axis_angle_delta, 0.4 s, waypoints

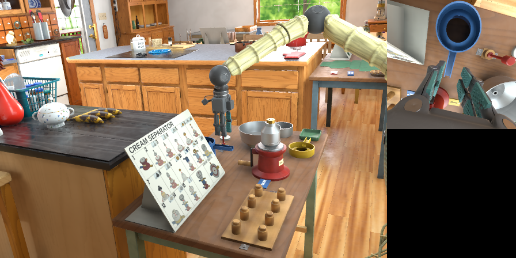R 803 -83 148, -2 0 -100, -3 -100 0, 38. Base. Camera 206 1206 668, 47 -82 -34, -88 -48 -7

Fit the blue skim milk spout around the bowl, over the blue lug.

position: 1.5 0.7 -3.3; rotation: 0.01 -0.21 0.98 3.5
